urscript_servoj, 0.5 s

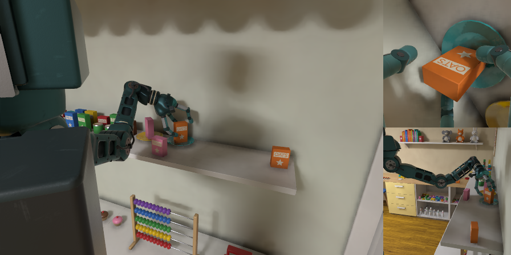R joints 23 61 66 -73 -95 -110, 555 -405 81, 3 -59 -81, 46 73 -52, 80, tips 0 -49 152, 41 24 152, -41 24 152. Torso joints 770. Camera -258 -117 353, 88 -37 -31, -38 -92 2
servoj([0.4089, 1.0708, 1.1449, -1.2674, -1.6514, -1.9148])
rq_move(117)
set_thumb([0.000, -0.049, 0.152])
set_index([0.041, 0.024, 0.152])
set_middle([-0.041, 0.024, 0.152])
set_torso([0.770])

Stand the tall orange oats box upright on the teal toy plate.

servoj([0.3292, 1.1448, 1.2586, -1.3442, -1.7581, -2.0824])
rq_move(110)
set_thumb([0.000, -0.051, 0.152])
set_index([0.044, 0.025, 0.152])
set_middle([-0.044, 0.025, 0.152])
